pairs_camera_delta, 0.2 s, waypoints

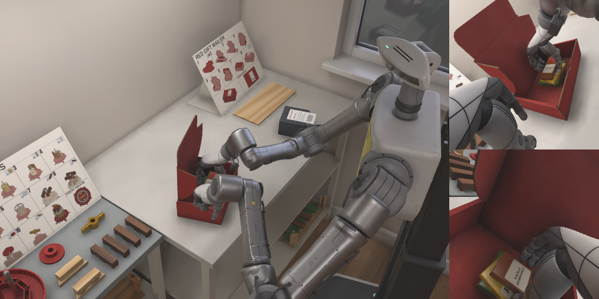R -52 119 1734, -1 76 65, -97 -17 18, 53, tips 13 16 134, 25 85 136, 6 85 135, -11 85 132. L -47 202 1518, -1 77 64, 57 53 -62, 16, tips 15 -28 134, 16 -73 135, 7 -47 80, -11 -43 72. Base. Camera 1257, 1 -77 -64

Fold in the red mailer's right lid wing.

R: position x=+0 y=-14 z=-12 grip=-1 thumb thumb_x=+0 thumb_y=+1 thumb_z=+0 index index_x=+0 index_y=+1 index_z=+0 middle middle_x=+0 middle_y=+0 middle_z=+0 ring ring_x=+0 ring_y=+0 ring_z=+0 | L: rotation rx=-0.1 ry=+0.0 rz=+0.0 grip=+1 thumb thumb_x=-1 thumb_y=+0 thumb_z=+0 index index_x=+0 index_y=+0 index_z=+0 middle middle_x=+0 middle_y=+0 middle_z=+0 ring ring_x=+0 ring_y=+0 ring_z=+0 | base forward=+0 left=+0 turn_left=+0.0
